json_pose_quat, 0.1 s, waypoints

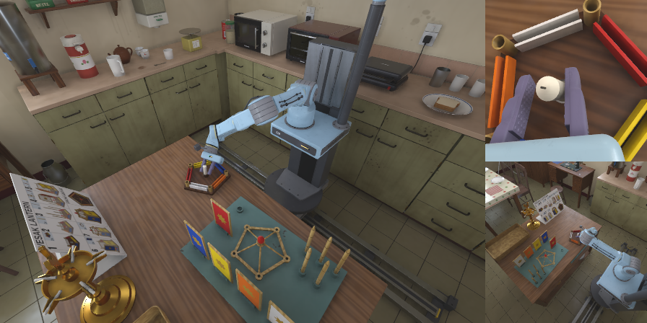R 652 -121 57, 76 29 -58, 35 -94 0, 33. Base. Camera 1034 595 843, -48 -54 -69, -72 69 -3
{"arm": {"position": [0.652, -0.121, 0.057], "rotation": [0.082, -0.875, -0.158, -0.451], "gripper": 0.033}, "base": [0.000, 0.000, 0.000]}

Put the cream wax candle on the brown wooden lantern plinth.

{"arm": {"position": [0.651, -0.125, 0.059], "rotation": [0.082, -0.874, -0.159, -0.452]}}
